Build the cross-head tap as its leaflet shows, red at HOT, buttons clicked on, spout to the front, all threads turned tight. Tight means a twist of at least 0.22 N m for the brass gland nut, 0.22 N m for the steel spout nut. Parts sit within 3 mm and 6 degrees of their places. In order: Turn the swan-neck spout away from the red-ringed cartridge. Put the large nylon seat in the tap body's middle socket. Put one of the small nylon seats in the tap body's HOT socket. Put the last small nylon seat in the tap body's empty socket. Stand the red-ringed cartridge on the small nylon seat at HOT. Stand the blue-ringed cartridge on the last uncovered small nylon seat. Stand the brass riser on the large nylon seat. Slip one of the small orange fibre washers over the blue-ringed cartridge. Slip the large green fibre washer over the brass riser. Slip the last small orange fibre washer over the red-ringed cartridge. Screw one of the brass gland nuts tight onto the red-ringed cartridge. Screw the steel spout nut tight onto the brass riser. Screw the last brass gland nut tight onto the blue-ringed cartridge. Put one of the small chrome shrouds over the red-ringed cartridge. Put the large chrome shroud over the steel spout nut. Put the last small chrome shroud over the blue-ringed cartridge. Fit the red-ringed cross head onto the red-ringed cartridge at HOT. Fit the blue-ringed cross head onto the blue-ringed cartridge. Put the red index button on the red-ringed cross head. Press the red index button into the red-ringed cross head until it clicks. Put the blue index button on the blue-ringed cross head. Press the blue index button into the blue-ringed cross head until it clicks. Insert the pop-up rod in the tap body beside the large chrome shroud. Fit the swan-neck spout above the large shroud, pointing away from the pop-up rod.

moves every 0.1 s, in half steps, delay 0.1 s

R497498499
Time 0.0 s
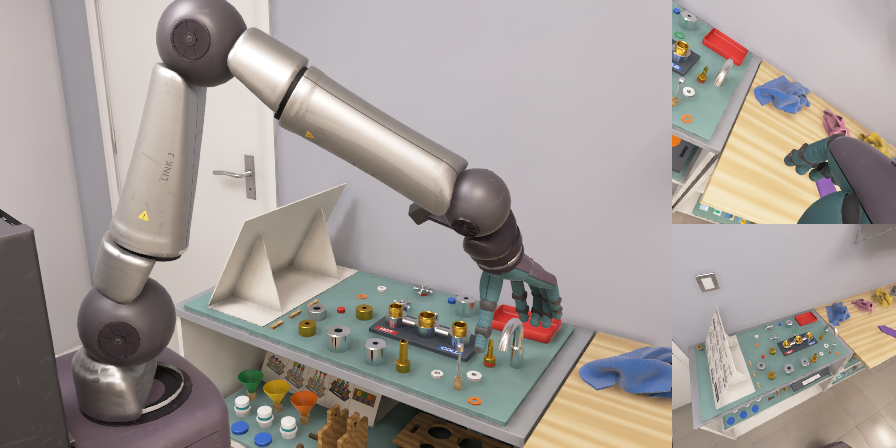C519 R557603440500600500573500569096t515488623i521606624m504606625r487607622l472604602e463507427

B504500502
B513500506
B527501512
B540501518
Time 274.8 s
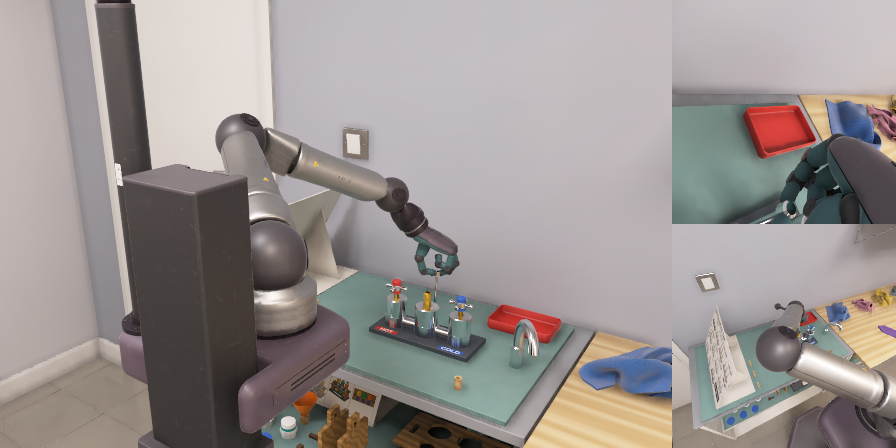C519 R557645582500600500600500507003t518534606i518558609m507545565r490542558l479541552e452558553

R505504496
R505514496
R505522496
R501530497
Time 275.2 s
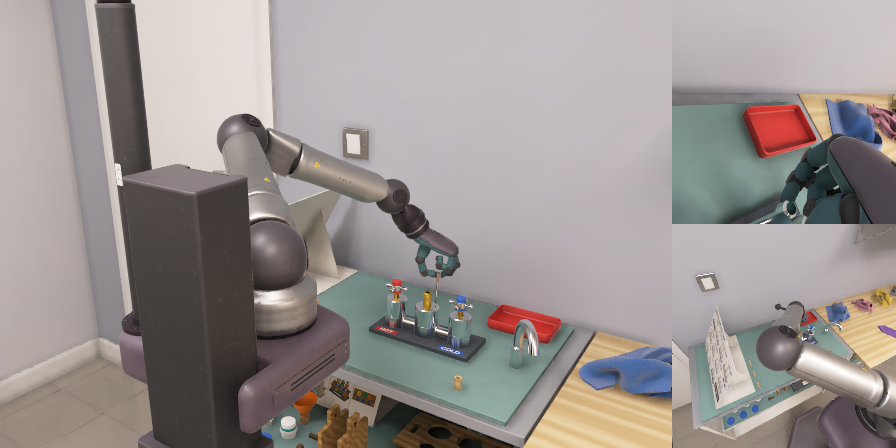C519 R558646582500600500600500507003t518534606i518558609m507545565r490542558l479541552e453558553

R501534497
R499538498t499502499i501494497r500501499
R498538496i501496498
R498528496t500501500i500499499r499500500
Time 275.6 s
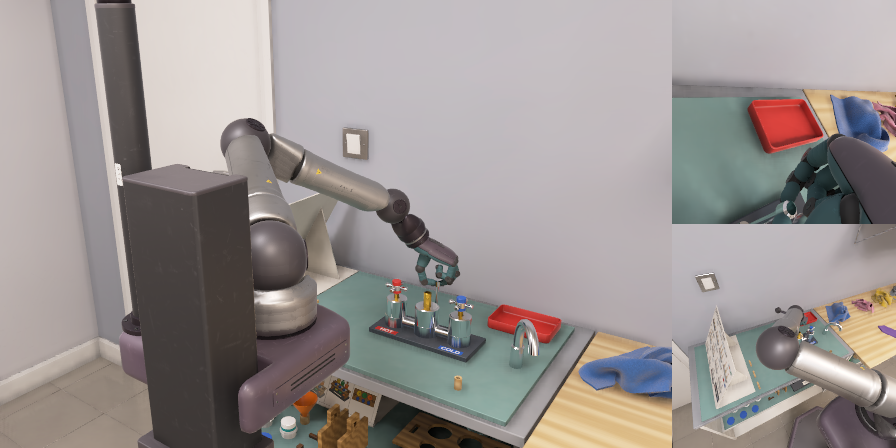C519 R558652582500600500600500507003t518534606i518558609m507545565r490542557l479541552e454560555

R498516496t501499500i500501500r500499501
R499506498t501496501i500503500
Rt500495500i499505499
Rt499493500i499508499m500499504r500500502l500499503
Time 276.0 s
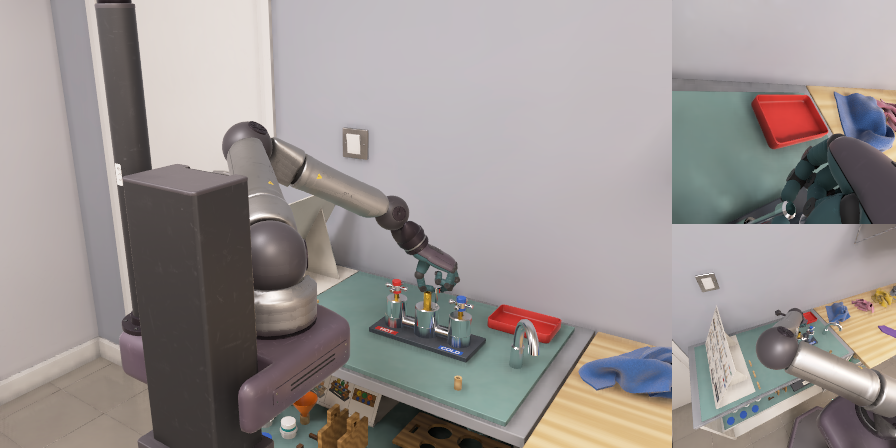C519 R557655582500600500600500507007t518531607i518560609m507545565r490541558l479541552e455562555

Rt499497499i499506499m500499507l500499504
Ri500503500m500499507r500499506l500499502
Rt500501500m500500505l500500502
Rr500499504
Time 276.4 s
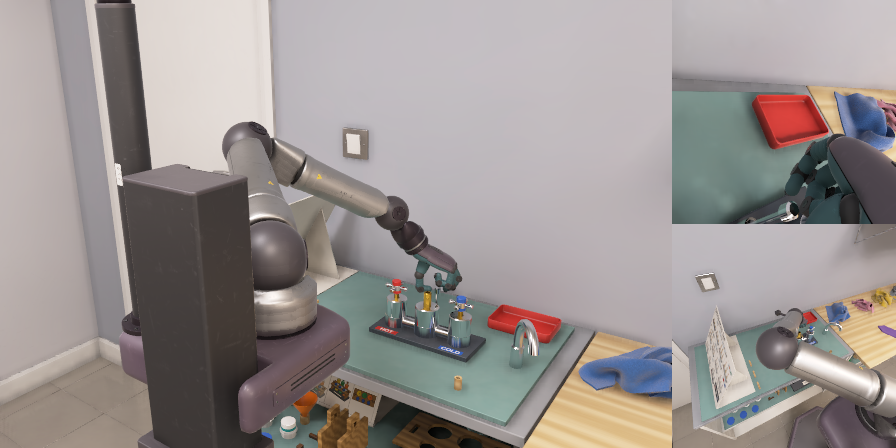C519 R557655582500600500600500507013t517527606i517567608m507543572r490540563l478540556e455562555

Ri500499500r500500502l500500503
R501490497m500500501l500500502
R501476497
R501458497l501500501
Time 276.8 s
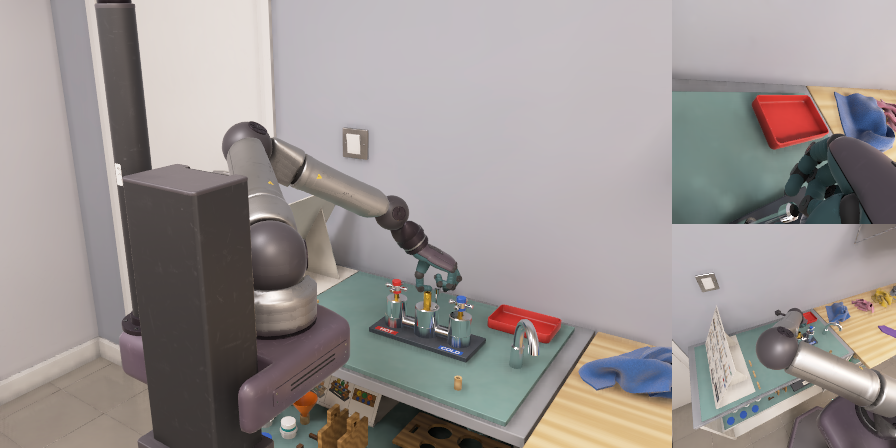C519 R557655582500600500600500507013t517527606i517566608m507543574r490540566l478540558e455562555

R500442496e486478489
R500436496e486478489
R501444497l500499501
R501460497
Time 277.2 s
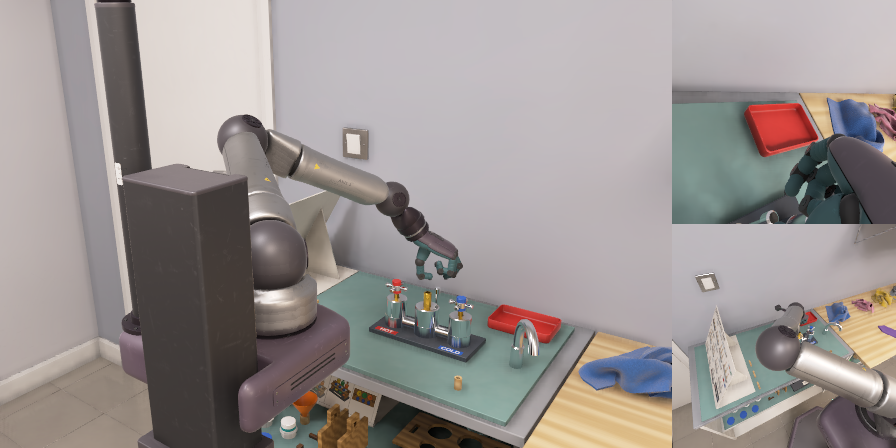C519 R557646582500600500600500507013t517527606i517566608m507543574r490540566l479540559e453558554

hold
hold
R501496497
hold
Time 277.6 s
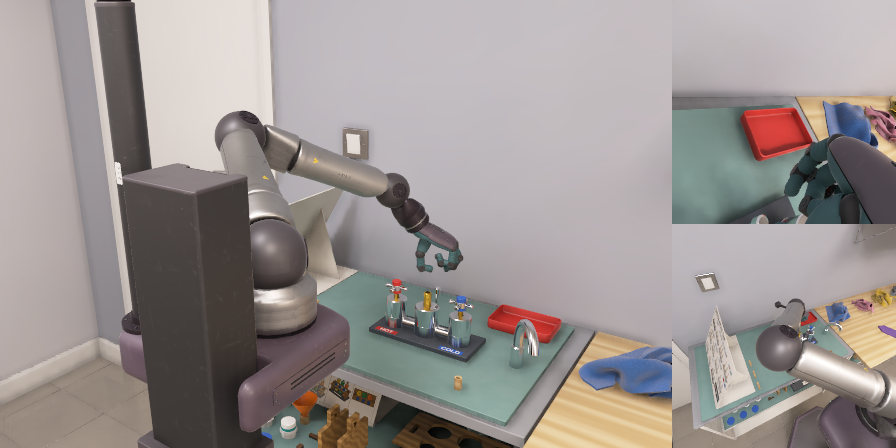C519 R557642582500600500600500507013t517527606i517566608m507543574r490540566l479539560e452556553

hold
Rt500499501i500501502m500500501
Rt501494509i499509511m499501512
Rt500482517i500524517m498510532
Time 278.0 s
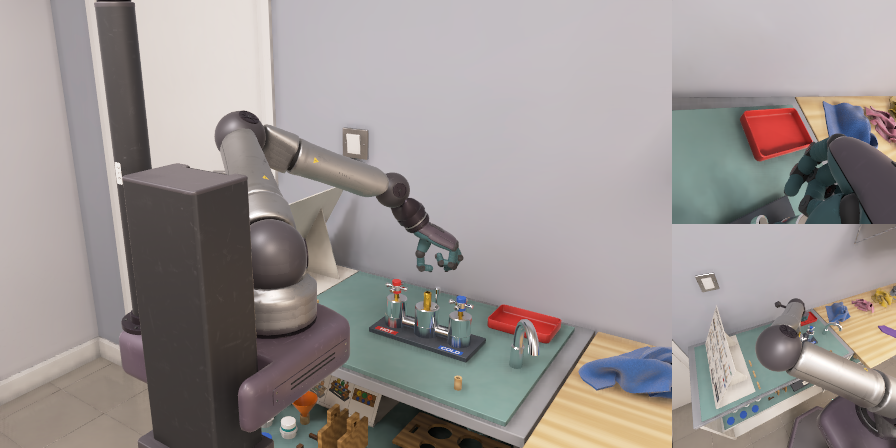C519 R557642582500600500600500507014t517527607i517568610m507543575r490540566l479539560e452556553

Rt499470515i503533512m499539545
Rt500471507i506526504m501559535
Rt499480500i506512499m502543516
Rt498491498i504504499m501523501
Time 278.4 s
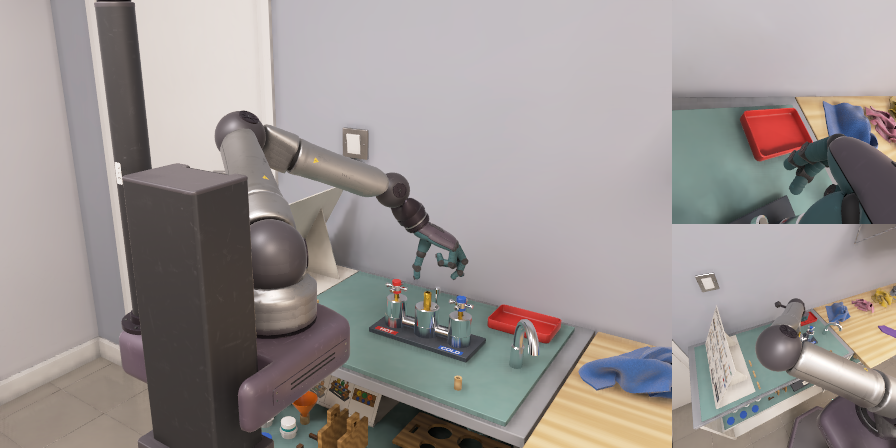C519 R558642582500600500600500507088t517494624i521604625m506591626r490540566l479539560e452556553

Rt498496499m500510500
hold
Rm500503500
hold
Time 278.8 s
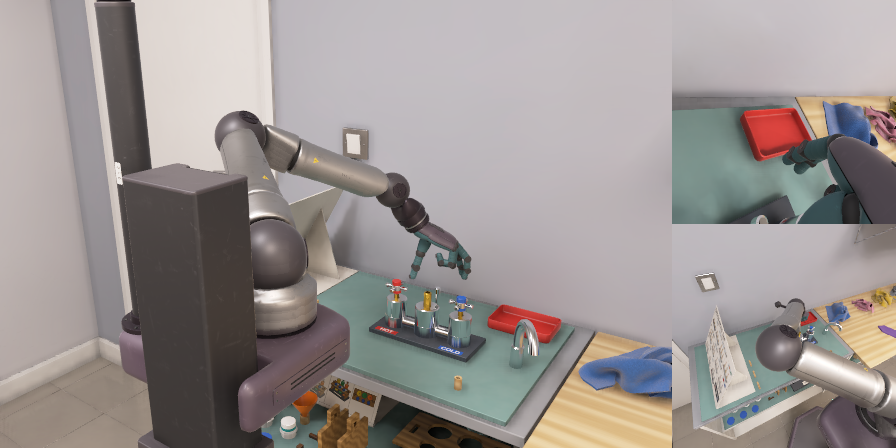C519 R558642582500600500600500507096t515488623i524605624m506606626r490540566l479539560e452556553

R500498496t500503501i500496501m500497500
R507488488t500511501i500484501m500488500
R517476476500498500500t500511501
R538476450t500512500i500488500m500489500
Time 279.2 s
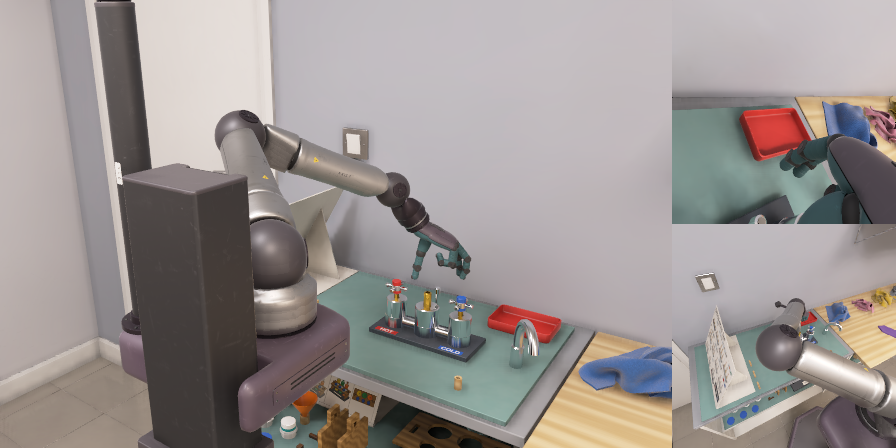C519 R558641581500600500600500507085t515496625i524594626m506598626r490540566l479539560e452556553

R557486425500496500500t500511500i500488500m500488500
R572496405t500512500i500487500m500488500e587438482
R581502396500496500500t500513500i500488500m500488500e603432474
R581504392t500511500i500495500m500488500e617432465
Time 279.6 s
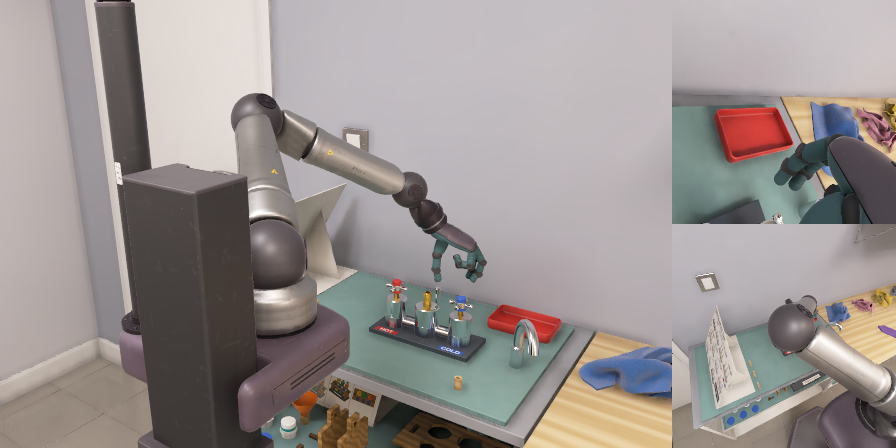C519 R567639570500600500600500509056t515510625i524578625m506583626r490540566l479539560e461547550

R582504391500496500500t500501500i500499500m500499500e626430452
R582502391t500503499i500496499m500498499r500500499l500500499
R582502391500496500500t500503500i500497500m500496500r500500501
R582502393t500504500m500495500r500500501
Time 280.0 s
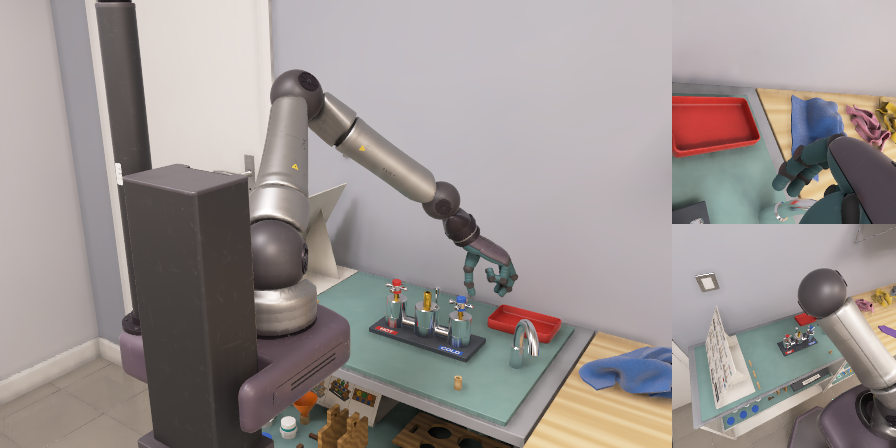C519 R581640552500600500599500511043t515517624i524573625m506577625r490540565l479539559e481536543

R579502397502496499500t500501500i500501500m501500500
R567502414t500505499i500498499m500498499r500500499
R552500433t500501500i500499500m500499500r500500499
R531498458t500504500i500498500m500497500r500500499
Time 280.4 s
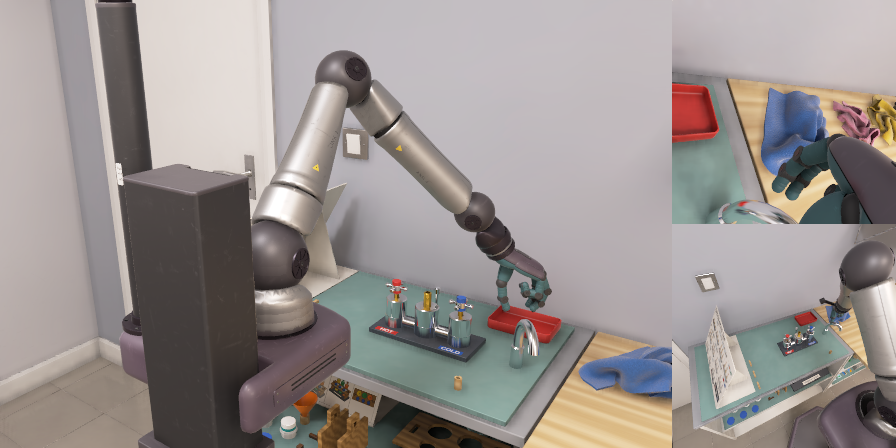C519 R593641537500600500599500513036t515521624i524571625m506573625r490540566l478539559e502527529

R515498477t500505499i500498500m500497499r500500497l501500497
Rt500499500i500501500m500501500r500500501l500500501
Rm500501501
Rl500500502
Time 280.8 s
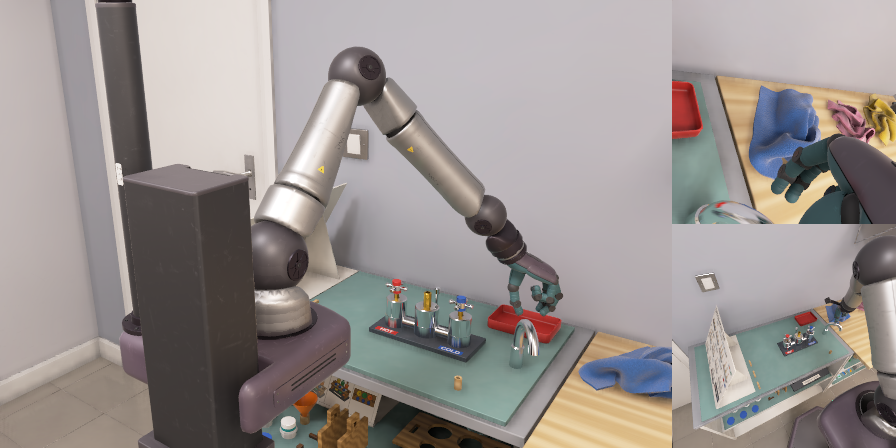C519 R596641533500600500599500513033t515523624i524571625m506572625r490540565l479539559e508525523

hold
R497500499
hold
R497514499
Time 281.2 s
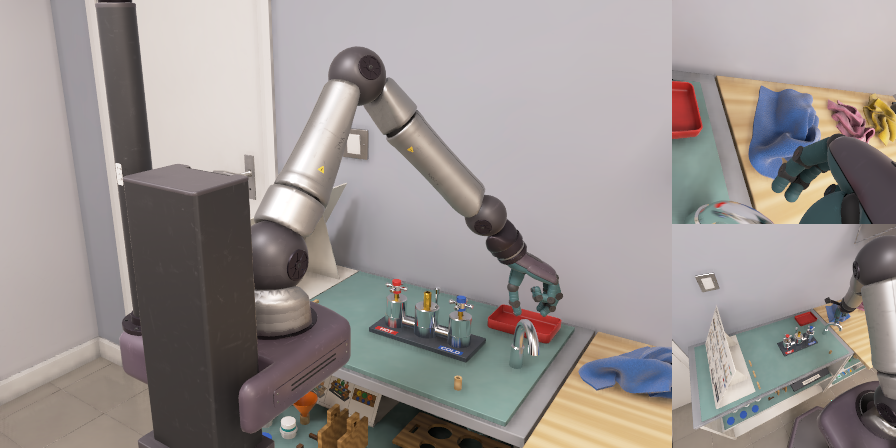C519 R596641533500600500599500513036t515521624i524572625m506572626r490540566l479539560e508525523

R497528499t500503500i500498500m500496499
R499540498t500505500i500496500m500494499
R498542496m500495500
R499532498t500504500i500496500m500496500
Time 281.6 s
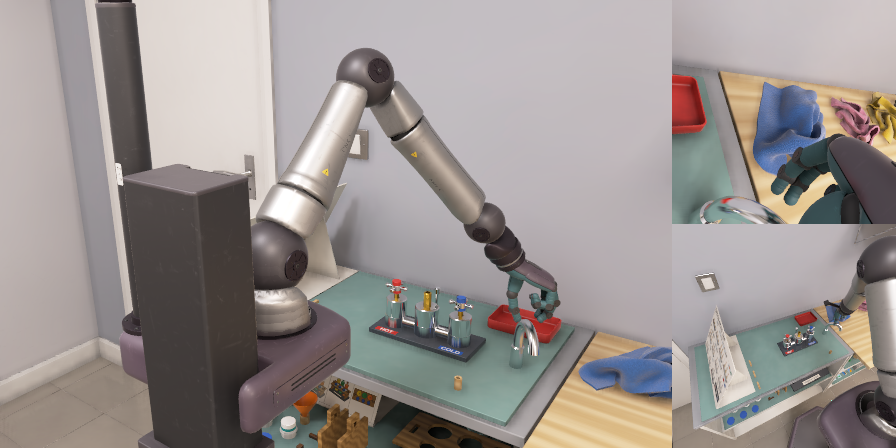C519 R596645533500600500599500513028t515525624i524569625m506567625r490540566l479539560e512526521

R499520498500498500500t500503500i500496500m500496500
R499508498t499503500i500496500m500495500
Rt499503500i500496500m500495500
Rt500504500i500496500m500495500
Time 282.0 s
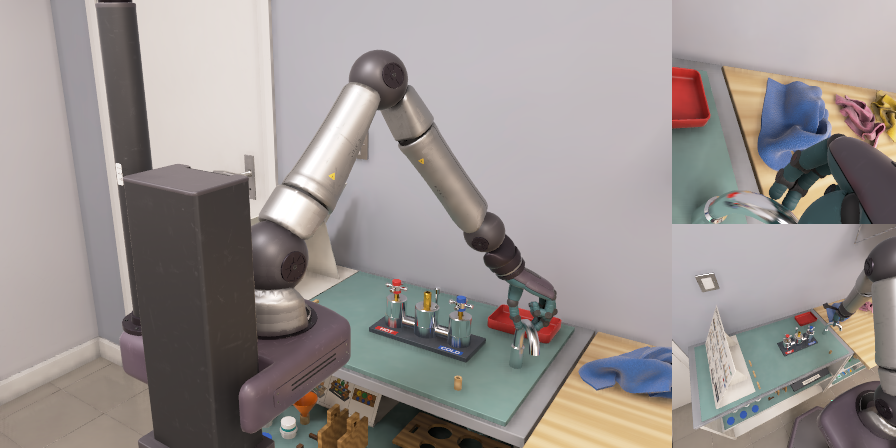C519 R596649533500600500599500514020t515528624i524564625m506562625r490540566l479539560e517526517

Rt500499500i500496500m500495500
Rt500501500i499500500m500499500
Rt501511497i499497499m500497498r500500498l500501499
Rt502520494i499494498m499494496r500500497l501500497
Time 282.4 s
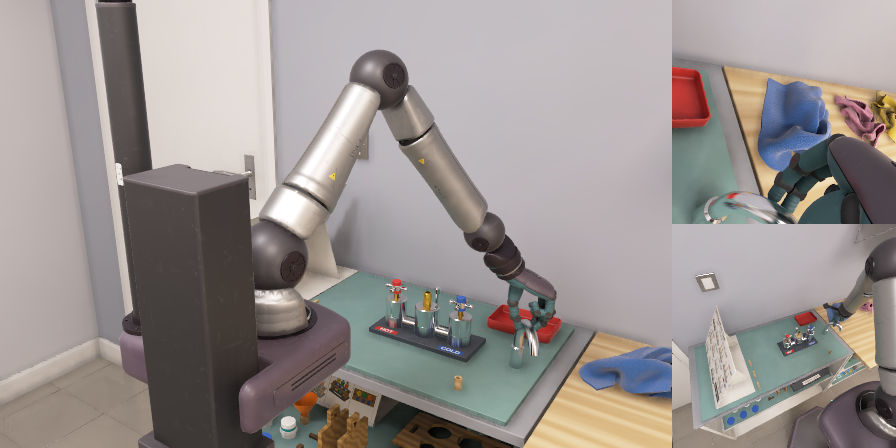C519 R596649533500600500599500514018t515528624i523562625m506559626r490540566l479539560e517526516

Rt502522493i499491497m499491495r500500497l501500497
Rt502520494r500500497l501501497
R499492498i499490497m500489496r500500497l501500497
R499480498r500500497l500500498
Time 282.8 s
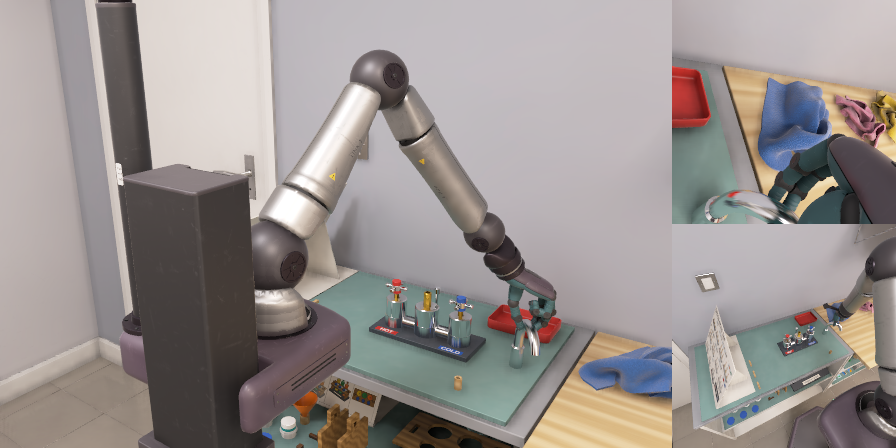C519 R596649533500600500599500514014t515531624i523561625m506560625r490540562l479540556e517526516

R499460498r500500497l500500498
R497432499e421496561
R492400502500502500500t501520493r500501497l500501498e394498574
R483378511500506500500
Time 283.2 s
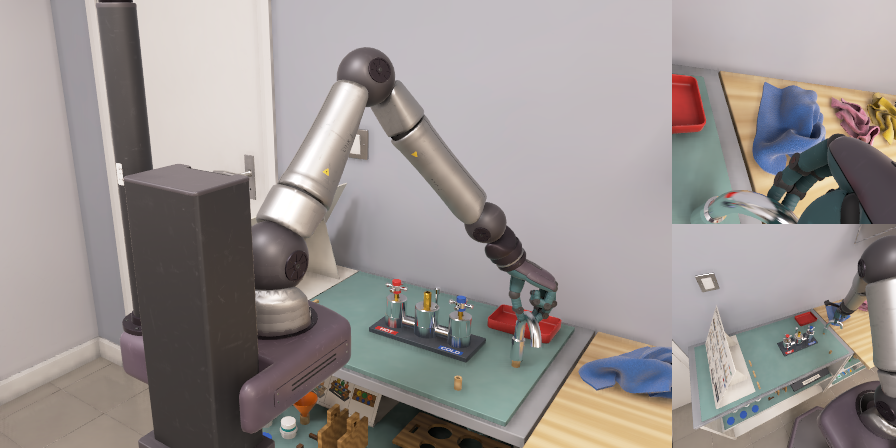C519 R596643533500600500599500514014t515531624i524561625m507559626r491540559l479540553e512526520

R464374522500516500500
R443384534500524500500r499501499l500501499
R420406550498534501500
R404424563498542501500
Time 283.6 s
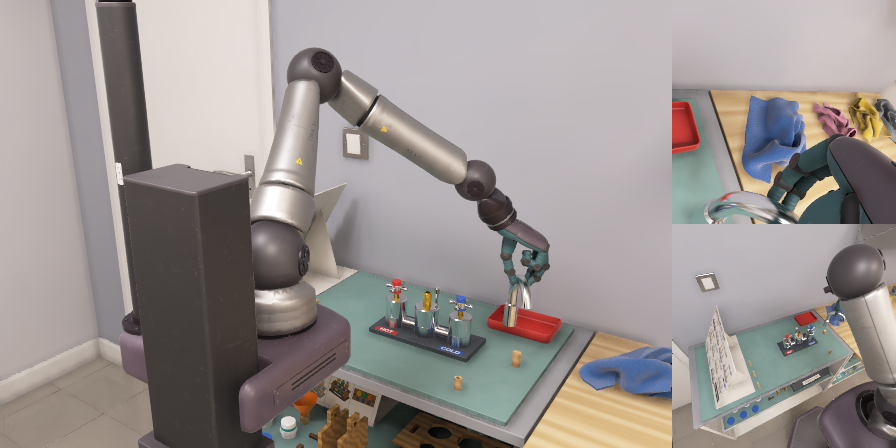C519 R590623537500600500600500505014t515531624i524561625m507559626r490541557l478541552e490526533

R394442570497548499500t502520493r500501499e328602582
R388452572499550498500e340610565
R387458573499550498500e358610547
R386460571500548500500e378600528
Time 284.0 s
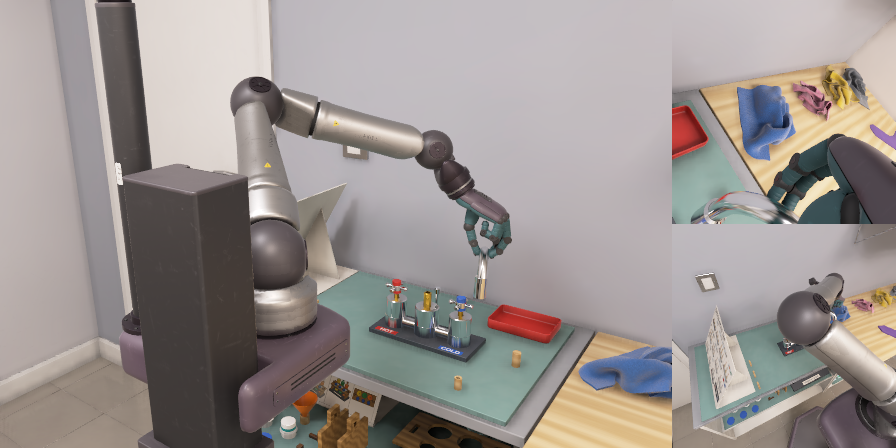C519 R572614548500600500598500480014t515531624i524561625m507559626r490542556l478541551e462539545

R388464570498548501500
R391478569498548501500
R400508564498544501500
R418536551498538501500
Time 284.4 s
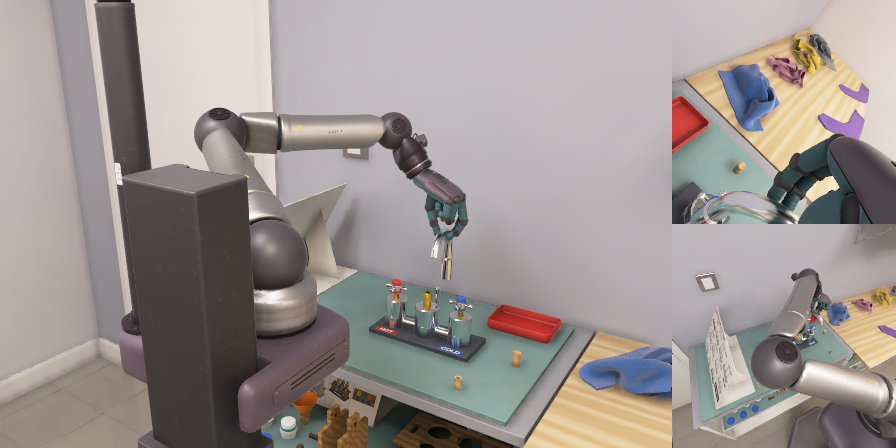C519 R554608561501600500589499454014t515531624i524561625m507559626r490542556l478541551e443554549

R447556533
R474554515501514502500
R492538502
hold
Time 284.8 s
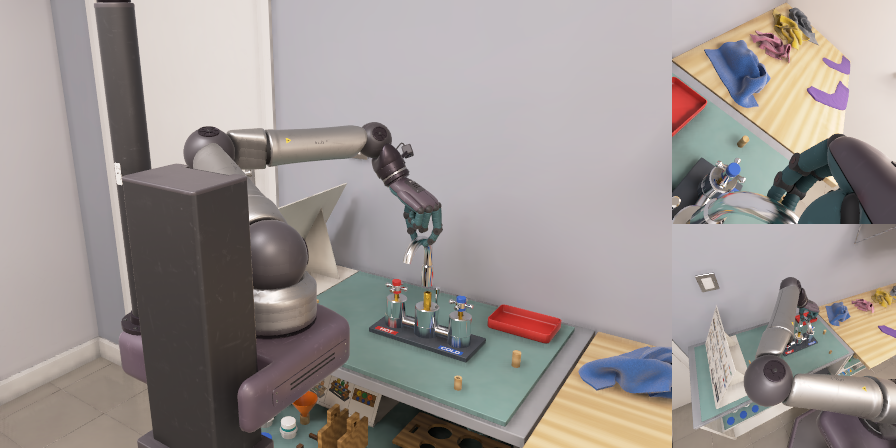C519 R545616567500600500582499442014t515531624i524561625m507559626r490542556l478541551e437563550

hold
R501500497
hold
hold
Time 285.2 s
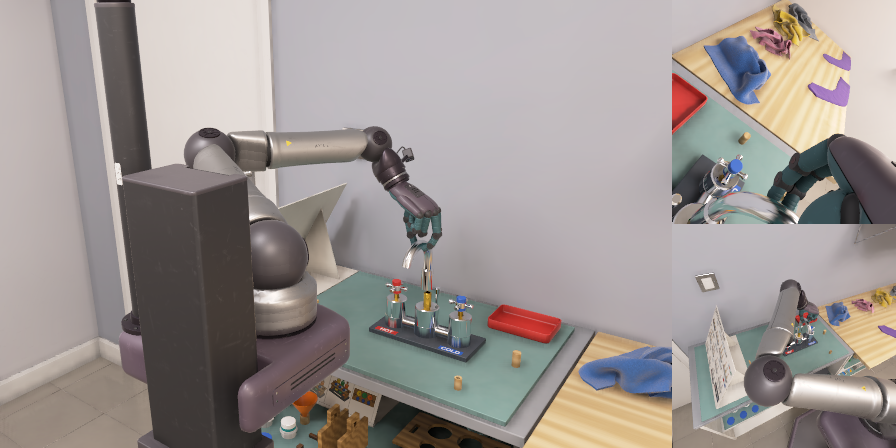C519 R545618566500600500581500442014t515531624i524561625m507559626r490542556l478541551e437564550

R503498496498496501500m498489494r500501500
R505500496498494501500
R506500495497490499500e498506501
R506502495
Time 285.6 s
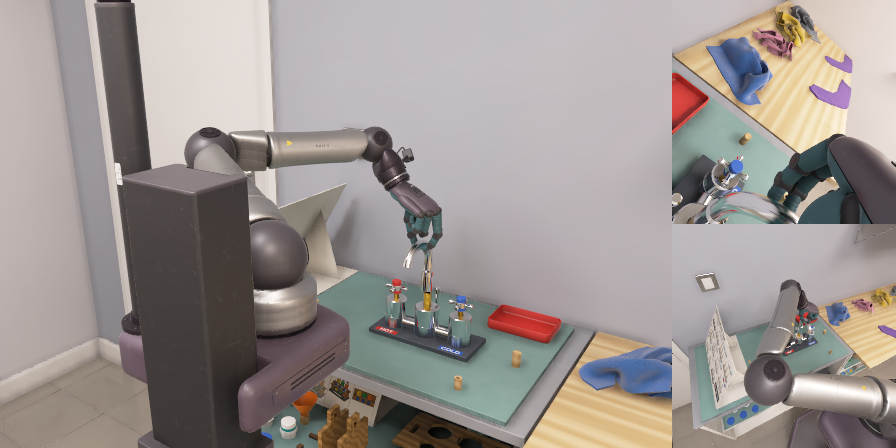C519 R545618566500600499583500444014t515531624i524561625m506559625r490543556l478541551e437564550

R505508496499492498500
R503516496500496500500
R503528496
R500536496
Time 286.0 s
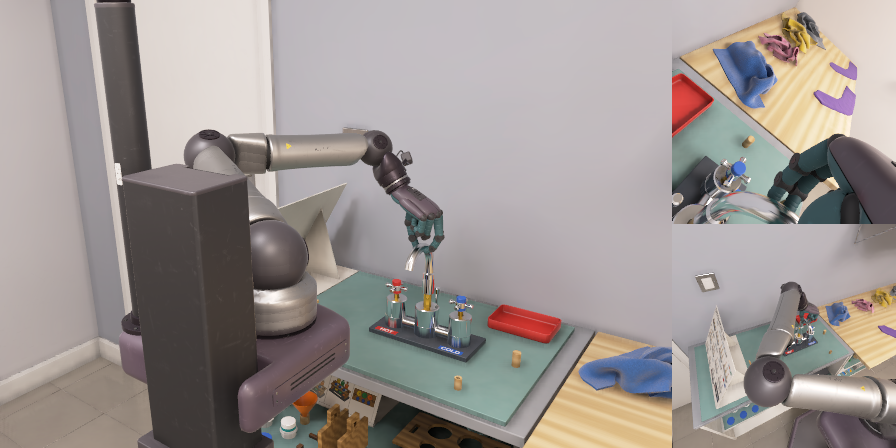C519 R546620566500600498585499447014t515531624i524561625m505559625r490543556l478541551e437565550

R500540496
R500542496t502517495i498492497m500491496
R501530497t501507498i499496499m500496498
R501518497t500499500i500501500m500501500
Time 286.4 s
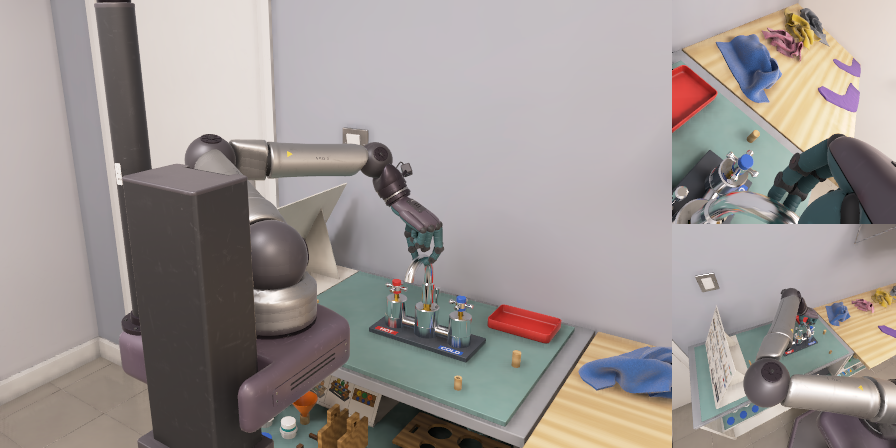C519 R546627566500600498585499447015t515531624i523561625m506559625r490543556l478541551e437568551

R501506497t500497500i501503500m500503500
Rt500496500i500505500m500504500
Rt500492500i500508500m500510500r500499502l500499501
Rt500494500r500498506l500498505
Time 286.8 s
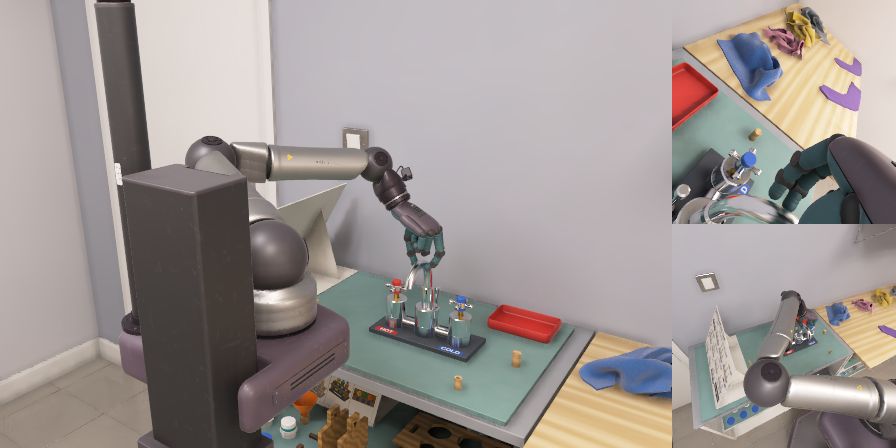C519 R546628566500600499585499447023t515526624i524565625m506563625r490543556l478541551e437568551

Rt500498500r500499505
hold
R501490497m501500500r500500502l501500502
R501466497r500500502
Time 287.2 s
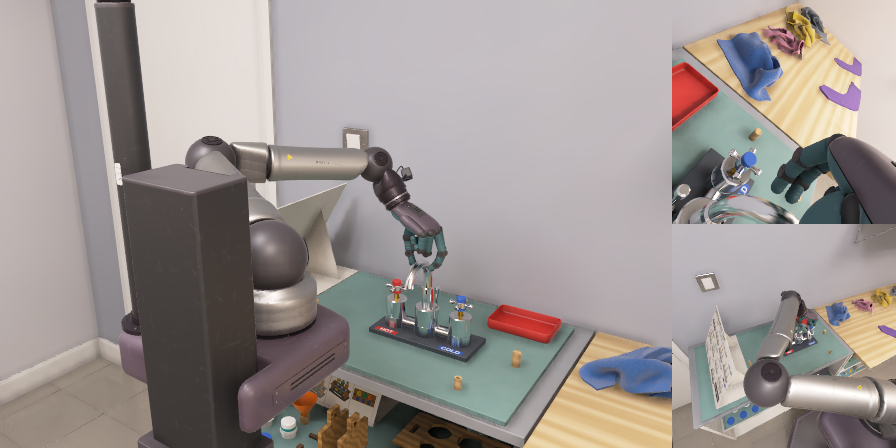C519 R546628566500600498585499447033t515522624i524571625m506571626r490541562l478539556e437569551

R495444489500494500500t500491500i500509500m500509500r500500502l500500502e489474487
R484432468500482500500t500482500i500519500m500518500r500500502l500500502e469452468
R470436443500468500500e449438449
R460446424503458501500r500499501e439420430
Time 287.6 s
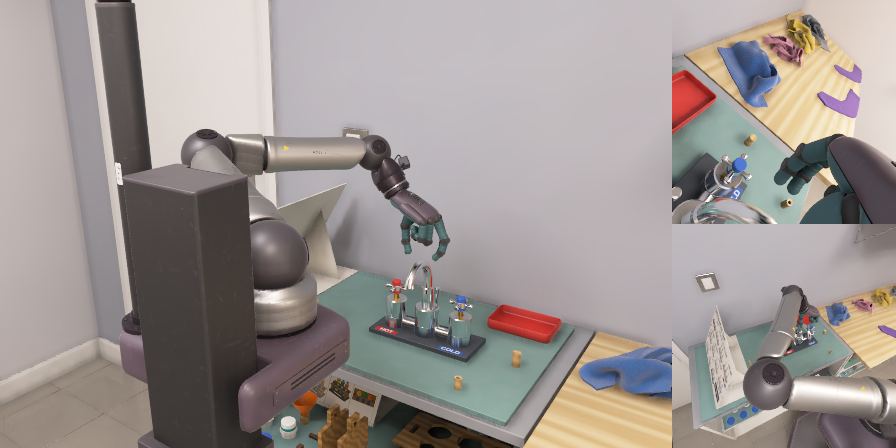C519 R545620564500600498587499451059t515510625i524584626m506584626r490541564l478539559e436565549

R457454416503452501500r500499501e437414417
R457460412500450500500m500501500e443408406
R457464412500450500500e452406397
R458464414500452500500e460404386
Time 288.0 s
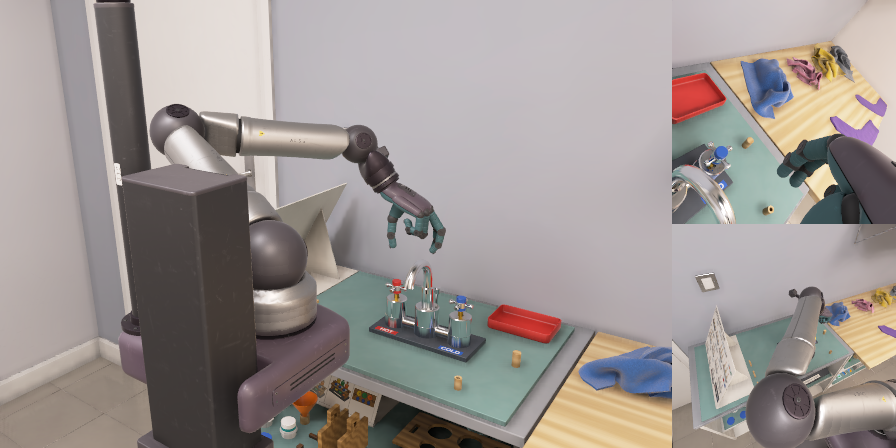C519 R538612551500600500597500476069t515505624i524589625m506589626r490540566l479539559e426551537

R461468419500456500500
R468474433500464500500
R476484451500474500500
R487492473
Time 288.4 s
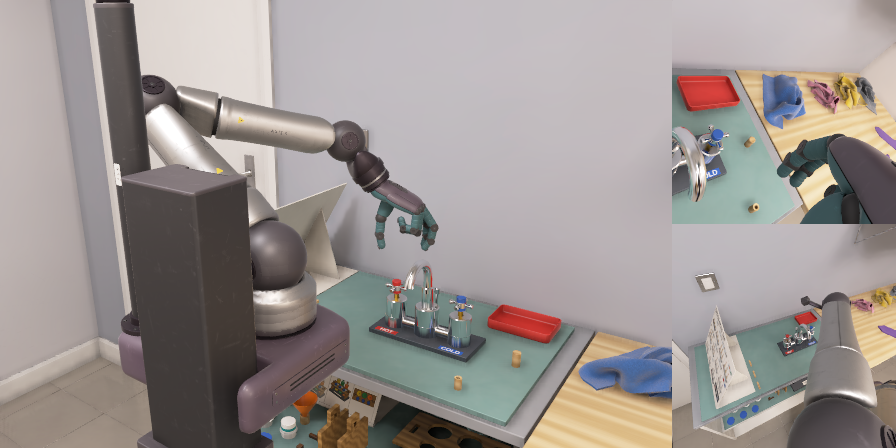C519 R531607538500600500600500501070t515505624i524589625m506589626r490540566l479539559e420536518

hold
hold
R501498497
hold
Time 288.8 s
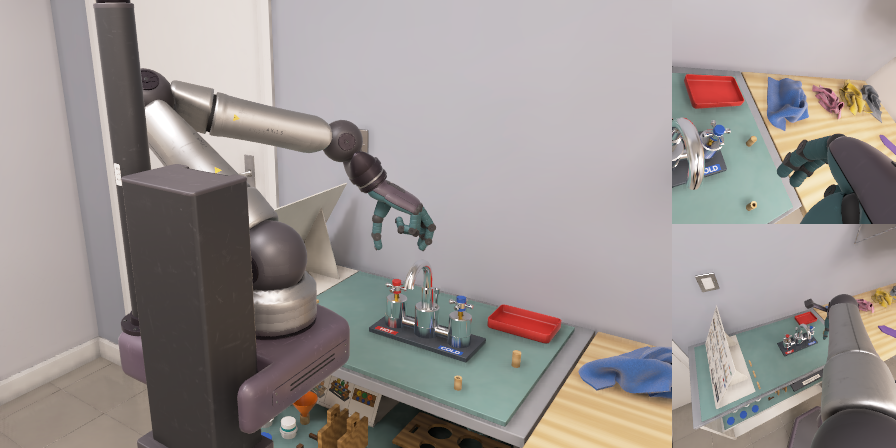C519 R530606536500600500600500505070t515505624i524589625m506589626r490540566l479539559e419533513

hold
hold
hold
hold
